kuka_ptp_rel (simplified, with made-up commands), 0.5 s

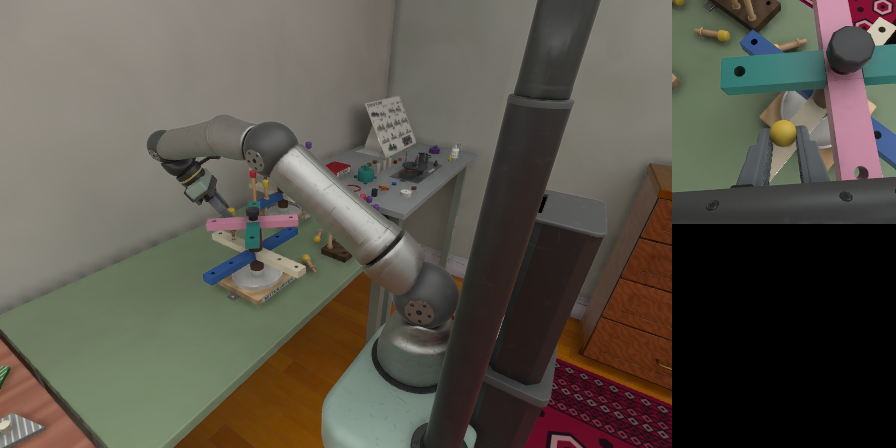R joints -11 49 -16 57 -13 99 134, 615 -50 190, -40 -40 -82, -70 71 0, 21. Torso joints 464. Base. Camera -98 526 618, 48 -75 -46, -83 -55 4

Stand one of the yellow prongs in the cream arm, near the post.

PTP_REL {A1 1.02, A2 0.93, A3 2.13, A4 0.69, A5 -0.63, A6 -1.15, A7 1.04}
GRIP(0.4)
